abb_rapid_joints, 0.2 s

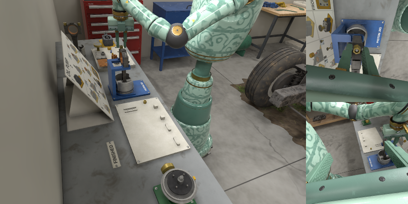R joints 59 42 -43 115 -84 79 -65, 365 -49 450, -17 90 -40, 98 21 6, 110. L joints 55 21 -44 86 111 -148 -162, 500 171 232, 0 0 -100, -100 -10 0, 21. Torso joints 514. Base. Camera 460 1061 612, -12 -77 -63, -99 9 8
T_ROB_R: MoveAbsJ [59.0,42.4,-42.6,115.0,-84.4,79.4,-64.6], vmax, fine, tool0;
T_ROB_R: g_MoveTo 110.0;
T_ROB_L: MoveAbsJ [55.1,21.2,-43.8,85.6,111.0,-148.5,-161.9], vmax, fine, tool0;
T_ROB_L: g_MoveTo 21.3;
Set_torso [513.6];
Set_base [0.0,0.0,0.0];

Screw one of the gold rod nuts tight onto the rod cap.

T_ROB_L: MoveAbsJ [56.2,22.2,-45.4,85.7,111.4,-146.8,-155.2], vmax, fine, tool0;
T_ROB_L: g_MoveTo 28.3;
Set_base [0.0,-0.1,0.0];
